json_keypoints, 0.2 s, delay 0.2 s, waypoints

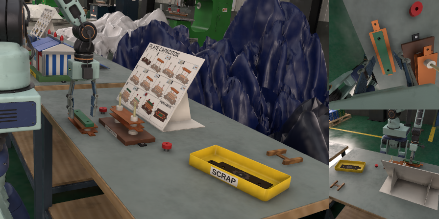R 327 301 53, 0 0 -100, 100 1 0, 66. Base. Camera -69 -895 457, 50 82 -29, 86 -50 9
{"arm": {"points": [326.3, 301.0, 172.7, 283.8, 300.9, 52.6, 369.5, 301.6, 52.8]}, "base": [0.0, 0.0, 0.000]}

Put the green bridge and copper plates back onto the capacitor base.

{"arm": {"points": [326.6, 300.7, 143.5, 284.2, 301.0, 23.4, 370.0, 300.8, 23.7]}, "base": [0.0, -0.2, -0.001]}
